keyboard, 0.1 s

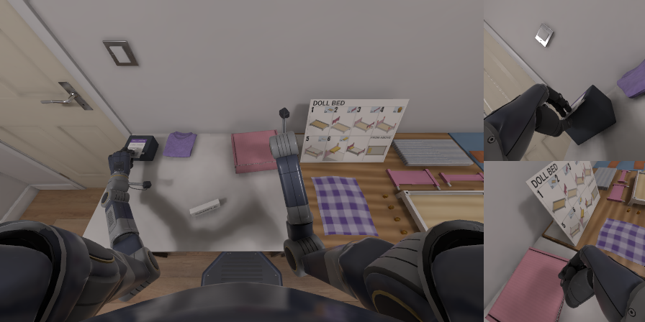R 140 538 428, -38 76 52, 93 33 19, 0, tips 21 44 80, 17 48 125, 6 44 74, -10 40 66, -22 39 60. L -513 628 452, -30 60 74, 0 78 -63, 8, tips 15 -34 124, 24 -58 126, 6 -56 126, -10 -40 66, -21 -39 59. Base. Head 0 56. Camera 1487, 0 83 56, 100 0 0

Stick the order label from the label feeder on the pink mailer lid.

L> x8 thumb 0 2 0 middle 0 -3 -1
